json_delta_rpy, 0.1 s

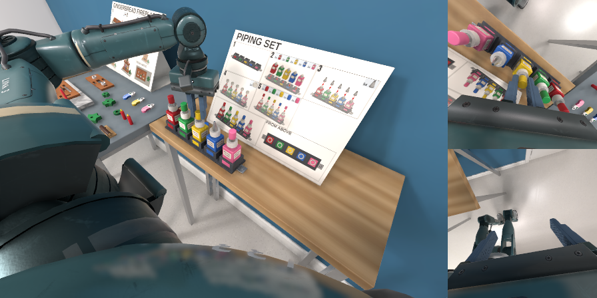R 286 -327 241, 0 0 -100, 0 -100 0, 110. L 376 405 116, 1 1 -100, -43 90 0, 18. Base. Camera 88 53 432, 52 47 -71, 67 -75 0

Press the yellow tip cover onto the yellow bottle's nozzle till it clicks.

{"left": {"position": {"x": -0.1, "y": 0.1, "z": 0.5}, "grip": 0.00}}
